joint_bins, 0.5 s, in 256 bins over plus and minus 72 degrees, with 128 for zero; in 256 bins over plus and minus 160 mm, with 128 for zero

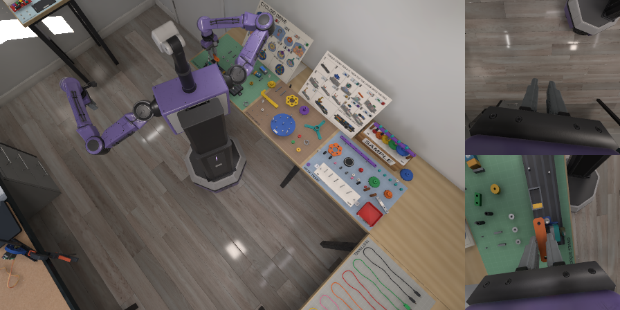R joints 124 57 58 122 -36 -106 71, 386 -224 119, -19 -6 -98, -34 94 0, 19. L joints 126 111 70 112 -46 -136 150, 334 545 128, 0 0 -100, -99 -13 0, 21. Torso joints 703. Base. Camera -657 38 1374, 30 -9 -95, -39 -92 -4

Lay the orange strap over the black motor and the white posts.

127 125 128 129 126 131 130 27 128 128 128 128 128 128 128 56 128 128 128 128
